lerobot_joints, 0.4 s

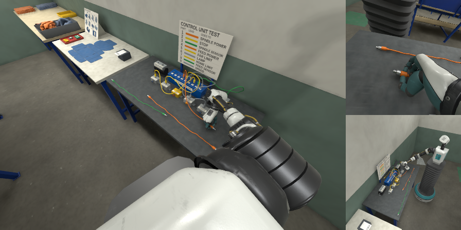R joints 7 44 65 72 -109 -96, 229 -480 16, -41 -5 -91, 0 100 -5, 3, tips 17 34 106, 18 59 107, 6 45 62, -10 43 56, -22 42 50. Torso joints 438. Base. Head -33 55. Camera 52 -45 730, 48 -31 -82, -54 -84 0
{"j1.pos": 7.3, "j2.pos": 44.4, "j3.pos": 65.2, "j4.pos": 72.4, "j5.pos": -109.4, "j6.pos": -96.4, "grip.pos": 3, "thumb_x.pos": 17.4, "thumb_y.pos": 34.1, "thumb_z.pos": 105.6, "index_x.pos": 18.3, "index_y.pos": 59.0, "index_z.pos": 107.2, "middle_x.pos": 6.5, "middle_y.pos": 45.3, "middle_z.pos": 62.0, "ring_x.pos": -10.0, "ring_y.pos": 43.4, "ring_z.pos": 55.7, "little_x.pos": -21.8, "little_y.pos": 41.7, "little_z.pos": 50.0, "t1.pos": 438.2, "forward.pos": 0.0, "left.pos": 0.0, "turn_left.pos": 0.0, "pan.pos": -33.0, "tilt.pos": 55.0}

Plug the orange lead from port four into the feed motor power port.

{"j1.pos": 2.2, "j2.pos": 50.1, "j3.pos": 77.4, "j4.pos": 82.1, "j5.pos": -109.7, "j6.pos": -87.0, "grip.pos": 0, "thumb_x.pos": 19.4, "thumb_y.pos": 45.1, "thumb_z.pos": 100.6, "index_x.pos": 20.3, "index_y.pos": 48.0, "index_z.pos": 101.2, "middle_x.pos": 6.5, "middle_y.pos": 44.6, "middle_z.pos": 62.7, "ring_x.pos": -9.9, "ring_y.pos": 42.9, "ring_z.pos": 55.5, "little_x.pos": -21.8, "little_y.pos": 41.7, "little_z.pos": 51.0, "t1.pos": 438.3, "forward.pos": 0.1, "left.pos": 0.0, "turn_left.pos": 0.0, "pan.pos": -33.0, "tilt.pos": 55.0}
